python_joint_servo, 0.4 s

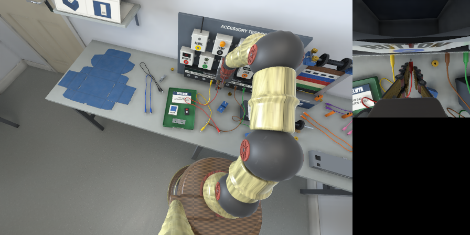R joints 5 22 40 79 -4 28 12, 678 -61 76, 18 -5 -98, -24 -97 0, 10. Torso joints 190. Base. Camera 41 194 909, 43 2 -90, 5 -100 0
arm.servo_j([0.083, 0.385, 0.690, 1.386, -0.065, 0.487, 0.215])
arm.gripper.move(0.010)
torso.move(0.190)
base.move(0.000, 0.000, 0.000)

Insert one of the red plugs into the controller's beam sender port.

arm.servo_j([0.086, 0.408, 0.678, 1.361, -0.062, 0.503, 0.209])
arm.gripper.move(0.000)
